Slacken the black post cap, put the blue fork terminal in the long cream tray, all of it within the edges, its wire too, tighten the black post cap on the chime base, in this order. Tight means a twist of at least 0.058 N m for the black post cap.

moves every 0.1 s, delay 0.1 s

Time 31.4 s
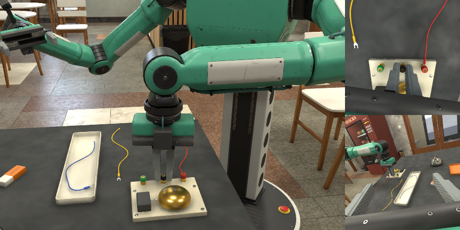C523 R413548469554508416416513447110e430583585 L499596393500600501599500488011e592535406

L501498500499550500500
L501498501500541500500
L501499501500523500500
hold
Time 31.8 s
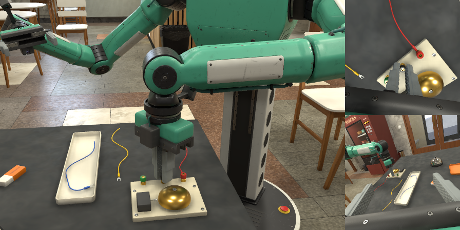C523 R413548469554508416416513447110e430583585 L499596393500600500567500426012e592534406

L501499501500502501500
hold
L501499501500500500500
hold
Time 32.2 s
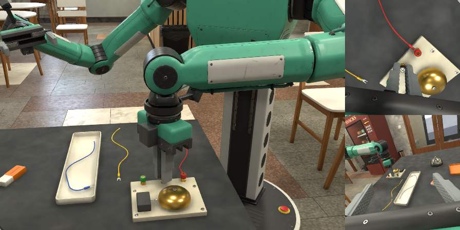C523 R413548469554508416416513447110e430583585 L499596393500600500561500421011e592534406

L501499501500500500511
hold
hold
hold
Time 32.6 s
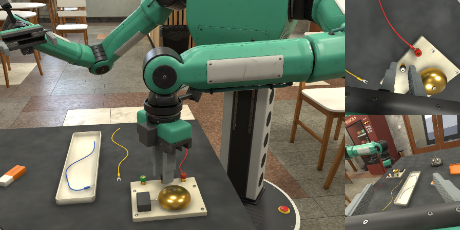C523 R413548469554508416416513447110e430583585 L499596393500600500561500421022e592533406

L501498500
L501494500
L502489500500500501540
L504481503498500503540
L507474506495500505540
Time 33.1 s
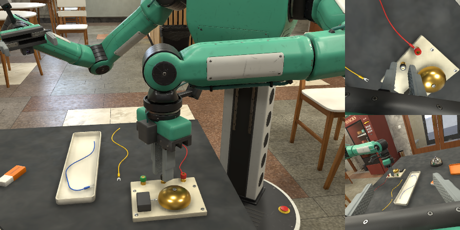C523 R413548469554508416416513447110e430583585 L499594393500600500561500421023e592533406

L510469509492500509540
L513468512489500512540
L516469515487500513527
L517468516486500514500
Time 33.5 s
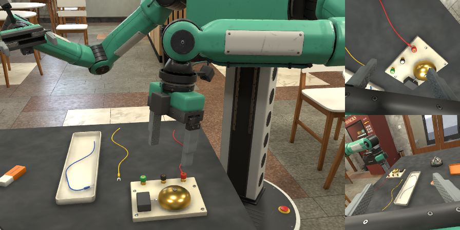C523 R413548469554508416416513447110e430583585 L503582397488599489561498421103e603528404

L516469515487500513500
L514471514488500512500
L511478510491500510500
L508485507495500507500
